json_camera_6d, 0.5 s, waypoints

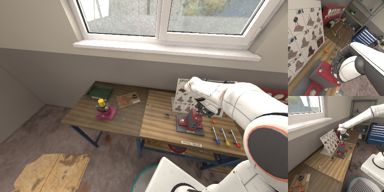R 408 120 698, 1 68 74, 99 9 -9, 4, tips 22 55 175, 34 81 177, 8 80 176, -14 57 86, -30 57 77. Base. Camera 807, 0 -69 -73
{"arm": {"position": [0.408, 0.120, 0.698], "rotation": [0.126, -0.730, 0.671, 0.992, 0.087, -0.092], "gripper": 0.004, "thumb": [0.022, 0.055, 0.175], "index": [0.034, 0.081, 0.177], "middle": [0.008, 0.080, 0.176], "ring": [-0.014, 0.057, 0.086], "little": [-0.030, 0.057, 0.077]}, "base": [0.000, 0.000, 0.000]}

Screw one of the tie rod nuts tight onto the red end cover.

{"arm": {"position": [0.413, 0.119, 0.699], "rotation": [0.931, -0.273, 0.244, 0.366, 0.673, -0.643], "gripper": 0.000, "thumb": [0.024, 0.078, 0.166], "index": [0.031, 0.069, 0.173], "middle": [0.008, 0.070, 0.172], "ring": [-0.014, 0.060, 0.080], "little": [-0.030, 0.059, 0.072]}, "base": [0.000, 0.000, 0.000]}
